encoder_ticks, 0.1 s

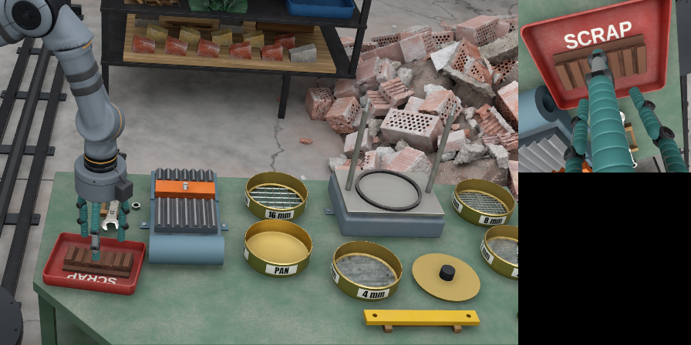R joints 65 -47 47 113 -6 23 45, 453 -250 800, -1 0 -100, -93 -37 1, 74. Torso joints 756. Camera 544 -1446 1842, 15 81 -57, 99 -10 12
2789,1512,2585,3335,1978,2312,2556,74,756

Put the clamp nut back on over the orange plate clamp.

2761,1497,2531,3351,1966,2357,2531,34,756
